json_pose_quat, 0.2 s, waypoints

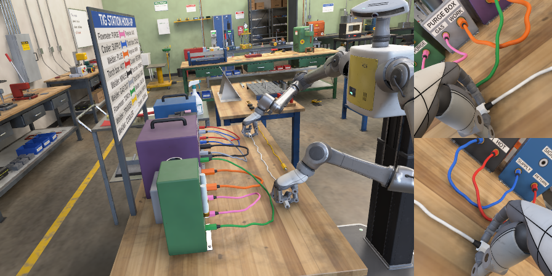R 555 -379 3, 0 0 -100, 100 4 0, 6, tips 17 35 122, 19 67 123, 7 47 80, -11 43 71. L 555 332 3, 1 0 -100, -100 6 -1, 6, tips 17 -35 122, 19 -67 123, 7 -47 80, -11 -43 72. Base. Camera 834 1257 650, -1 -93 -36, -99 5 -9
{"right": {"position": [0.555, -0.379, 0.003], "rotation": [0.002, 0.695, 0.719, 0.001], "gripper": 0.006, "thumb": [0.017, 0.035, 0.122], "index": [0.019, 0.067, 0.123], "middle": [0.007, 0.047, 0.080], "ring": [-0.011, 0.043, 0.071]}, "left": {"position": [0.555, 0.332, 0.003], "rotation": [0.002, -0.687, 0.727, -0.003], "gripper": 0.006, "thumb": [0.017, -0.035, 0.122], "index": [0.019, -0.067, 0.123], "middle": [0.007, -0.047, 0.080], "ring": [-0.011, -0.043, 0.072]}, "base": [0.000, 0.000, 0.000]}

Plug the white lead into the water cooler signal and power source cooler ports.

{"right": {"position": [0.554, -0.379, 0.000], "rotation": [0.001, 0.695, 0.719, -0.001], "gripper": 0.000, "thumb": [0.019, 0.051, 0.116], "index": [0.021, 0.052, 0.116], "middle": [0.007, 0.047, 0.076], "ring": [-0.011, 0.043, 0.068]}, "left": {"position": [0.554, 0.333, 0.000], "rotation": [0.001, -0.687, 0.726, -0.001], "gripper": 0.000, "thumb": [0.019, -0.052, 0.115], "index": [0.022, -0.051, 0.115], "middle": [0.007, -0.047, 0.076], "ring": [-0.011, -0.043, 0.069]}}
